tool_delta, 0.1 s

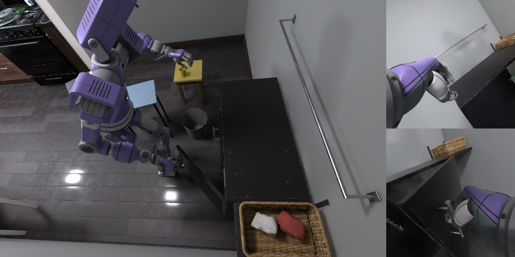R -234 1051 417, 63 65 43, 57 0 -82, 0, tips 14 38 123, 21 44 124, 4 47 124, -12 51 121. L -146 761 934, 56 79 -25, -73 62 29, 28, tips 15 -25 124, 21 -68 125, 4 -68 125, -13 -69 122. Base. Camera 1750, -13 84 52, 99 15 0

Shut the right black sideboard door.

R516500518498501501500t506532484i497482490m500497498r501496498 L500500500500500500499t500500500i500500500m500500500r500500500 B500500500
